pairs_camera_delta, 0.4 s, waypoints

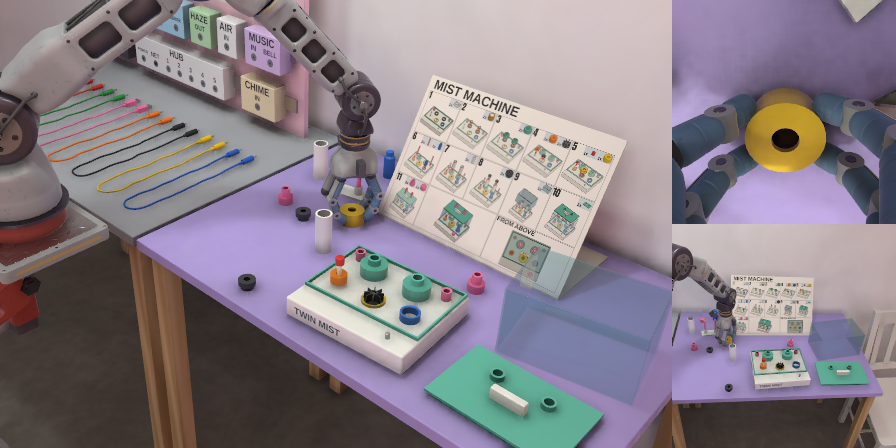R 32 -26 1650, -3 85 53, 96 -13 26, 34, tips 19 -24 147, 18 26 147, -18 26 147, -18 -24 147. Base. Camera 1634, 3 -85 -53

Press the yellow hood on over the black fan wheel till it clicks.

position x=+0 y=-12 z=-8 grip=-19 thumb thumb_x=+0 thumb_y=+30 thumb_z=-13 index index_x=+0 index_y=-41 index_z=-20 middle middle_x=+0 middle_y=-41 middle_z=-20 ring ring_x=+0 ring_y=+39 ring_z=-19
